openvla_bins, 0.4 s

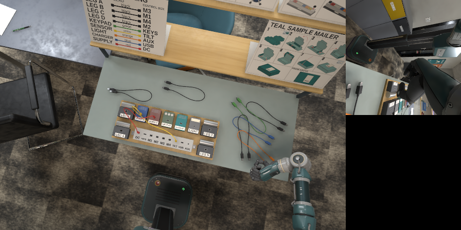R 391 258 1085, -55 -19 82, -56 80 -19, 12, tips 17 28 106, 17 66 108, 6 44 74, -10 41 65, -21 39 60. Base. Camera 2155, -1 -16 -99

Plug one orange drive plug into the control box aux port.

188 121 133 95 217 119 30 128 128 128 128 128 128 128 128 128 128 128 128 128 128 128 128 128 128
